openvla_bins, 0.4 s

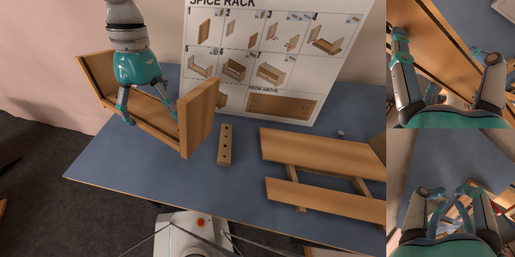R 579 -229 208, 0 62 78, -45 70 -56, 30, tips 0 -22 123, 22 0 123, 0 22 123, -22 0 123. L -104 -47 306, -2 71 71, 53 -59 60, 89, tips 0 52 123, 90 0 114, 0 -50 123, -90 0 114. Base. Head -5 52. Camera 308, 0 -62 -79

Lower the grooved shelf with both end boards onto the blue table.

128 128 128 128 128 128 61 128 128 128 128 128 128 128 128 128 128 128 128 144 141 141 150 183 188 149 128 128 128 128 128 128 128 128 128 128 128 128 128 128 128 128 128
